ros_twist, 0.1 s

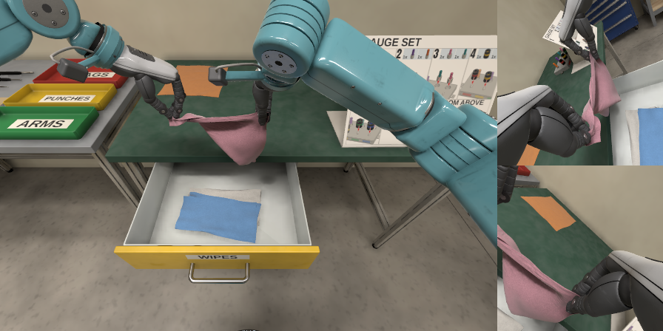R 541 -29 1040, 4 2 -100, 100 -2 4, 0, tips 16 41 126, 22 52 126, 5 47 125. L 545 166 1045, 0 0 -100, -53 85 -1, 0, tips 16 -46 122, 19 -57 125, 4 -50 122. Base. Head 0 49. Camera 166 0 1310, 66 0 -75, 0 -100 0

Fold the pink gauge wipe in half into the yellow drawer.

right_twist: {linear: {x: 0.000, y: 0.000, z: 0.000}, angular: {x: 0.00, y: 0.00, z: 0.00}}
right_gripper: {position: 0.000}
right_thumb: {thumb_x: 0.000, thumb_y: 0.000, thumb_z: 0.000}
right_index: {index_x: 0.000, index_y: 0.000, index_z: 0.000}
right_middle: {middle_x: 0.000, middle_y: 0.000, middle_z: 0.000}
left_twist: {linear: {x: 0.000, y: 0.000, z: 0.000}, angular: {x: 0.00, y: 0.00, z: 0.00}}
left_gripper: {position: 0.000}
left_thumb: {thumb_x: 0.000, thumb_y: 0.000, thumb_z: 0.000}
left_index: {index_x: 0.000, index_y: 0.000, index_z: 0.000}
left_middle: {middle_x: 0.000, middle_y: 0.000, middle_z: 0.000}
cmd_vel: {linear: {x: 0.000, y: 0.000}, angular: {z: 0.00}}
head: {pan: 0.00, tilt: 0.00}
